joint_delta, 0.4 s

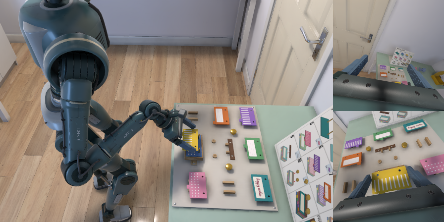R joints -21 29 -4 135 -6 -73 -135, 381 -321 69, 67 -26 -69, -36 -93 -1, 99. L joints 88 41 -33 122 76 -83 -128, 436 99 562, 72 -60 -36, -54 -80 26, 110. Torso joints 435. Base. Camera 105 -922 915, 19 66 -73, 95 -30 -1

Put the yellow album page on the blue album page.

R525506500475515504496496 B500500500
